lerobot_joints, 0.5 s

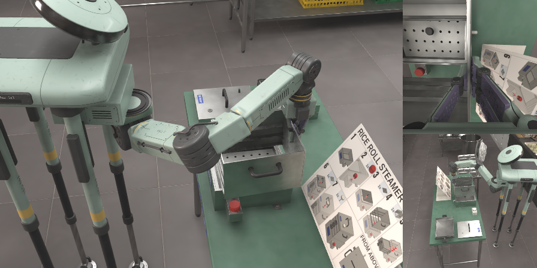R joints 55 113 -73 92 -66 103 -58, 717 -31 244, 2 0 -100, 98 20 2, 4. Torso joints 617. Base. Camera 498 -1045 1125, -4 75 -65, 100 5 -1
{"j1.pos": 55.1, "j2.pos": 113.5, "j3.pos": -73.4, "j4.pos": 92.5, "j5.pos": -65.7, "j6.pos": 103.1, "j7.pos": -58.0, "grip.pos": 3, "t1.pos": 616.9, "forward.pos": 0.0, "left.pos": 0.0, "turn_left.pos": 0.0}

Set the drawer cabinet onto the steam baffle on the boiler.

{"j1.pos": 51.2, "j2.pos": 114.4, "j3.pos": -74.4, "j4.pos": 95.8, "j5.pos": -63.2, "j6.pos": 102.2, "j7.pos": -49.2, "grip.pos": 0, "t1.pos": 617.3, "forward.pos": -0.1, "left.pos": -0.1, "turn_left.pos": 0.0}
